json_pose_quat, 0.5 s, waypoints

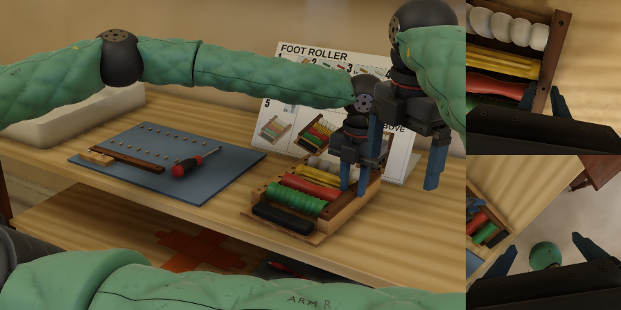R 603 -497 249, 1 0 -100, -48 -88 -1, 110. L 814 -353 61, 0 0 -100, -9 -100 0, 30. Base. Camera -125 -674 611, 75 50 -44, 56 -83 0
{"right": {"position": [0.603, -0.497, 0.249], "rotation": [0.002, -0.969, 0.245, -0.003], "gripper": 0.110}, "left": {"position": [0.814, -0.353, 0.061], "rotation": [0.002, -0.999, 0.045, -0.001], "gripper": 0.030}, "base": [0.000, 0.000, 0.000]}

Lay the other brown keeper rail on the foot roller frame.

{"right": {"position": [0.603, -0.496, 0.249]}, "left": {"position": [0.801, -0.275, 0.101], "rotation": [0.002, -0.990, 0.139, -0.001]}}
